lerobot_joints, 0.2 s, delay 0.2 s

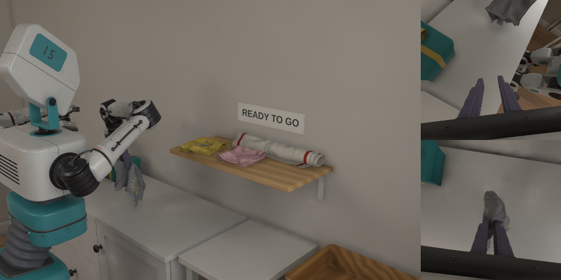R joints 116 -4 -99 83 -77 79 86, 440 107 221, 24 3 -97, 0 -100 -3, 11. L joints 88 90 -78 97 -58 92 -39, 381 396 206, 5 -53 -85, -77 -56 30, 32. Torso joints 305. Base. Camera -529 -1360 839, 68 68 -29, 71 -71 -1
{"right_j1.pos": 115.9, "right_j2.pos": -4.5, "right_j3.pos": -99.4, "right_j4.pos": 83.2, "right_j5.pos": -76.5, "right_j6.pos": 79.5, "right_j7.pos": 86.0, "right_grip.pos": 9, "left_j1.pos": 88.4, "left_j2.pos": 89.6, "left_j3.pos": -78.3, "left_j4.pos": 96.9, "left_j5.pos": -57.5, "left_j6.pos": 91.6, "left_j7.pos": -38.9, "left_grip.pos": 25, "t1.pos": 305.4, "forward.pos": 0.0, "left.pos": 0.0, "turn_left.pos": 0.0}

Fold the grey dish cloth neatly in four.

{"right_j1.pos": 113.8, "right_j2.pos": -4.2, "right_j3.pos": -100.7, "right_j4.pos": 88.3, "right_j5.pos": -76.4, "right_j6.pos": 78.1, "right_j7.pos": 90.6, "right_grip.pos": 4, "left_j1.pos": 88.1, "left_j2.pos": 88.2, "left_j3.pos": -78.0, "left_j4.pos": 98.4, "left_j5.pos": -58.6, "left_j6.pos": 89.2, "left_j7.pos": -36.5, "left_grip.pos": 25, "t1.pos": 305.4, "forward.pos": 0.1, "left.pos": -0.1, "turn_left.pos": 0.0}
